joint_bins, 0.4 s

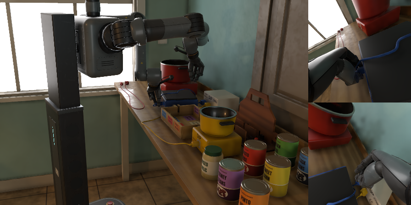R joints 91 41 -95 74 -94 52 -138, 624 -12 163, -17 -5 -98, 95 24 -18, 2, tips 16 35 121, 24 55 126, 6 52 126, -13 40 66. L joints 96 20 -119 117 71 -84 -160, 423 32 39, 22 -7 -97, -26 -97 1, 11, tips 12 -33 122, 25 -61 126, 6 -59 125, -14 -43 56. Torso joints 710. Base. Camera -492 -1336 574, 52 80 -31, 84 -54 1

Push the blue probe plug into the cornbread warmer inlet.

128 128 128 127 128 128 128 2 129 129 128 128 124 127 128 125 126 128 128 128 128 128 129 128 129 128 127 0 128 128 128 128 128 128 128 128 128 128 128 128 128 128 128 128
